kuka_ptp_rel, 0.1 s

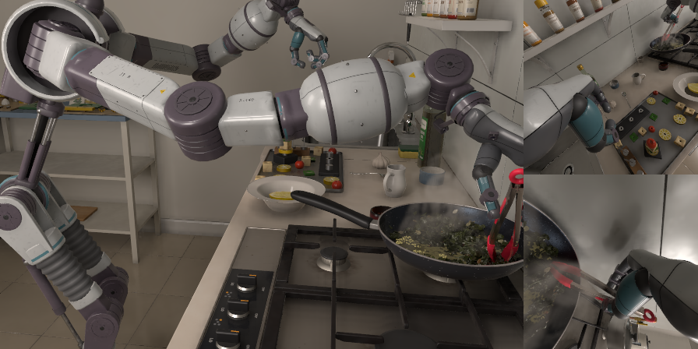R joints 89 48 -41 50 11 -75 5, 852 -814 182, -29 -60 -75, 89 -45 1, 22, tips 23 33 153, 29 77 154, 6 74 152. L joints 92 40 -46 102 76 -84 21, 741 103 295, -9 -14 -99, -82 57 -1, 7, tips 24 -38 133, 26 -78 135, 9 -54 93. Torso joints 491. Base. Camera 355 -1470 480, 14 94 -32, 99 -15 0

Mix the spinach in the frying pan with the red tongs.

R: PTP_REL {A1 -2.12, A2 1.17, A3 1.10, A4 4.43, A5 1.41, A6 -2.42, A7 1.53}
R: GRIP(6.9)
L: PTP_REL {A1 -0.03, A2 -0.04, A3 -0.03, A4 -0.10, A5 -0.02, A6 0.03, A7 -0.05}
L: GRIP(7.4)
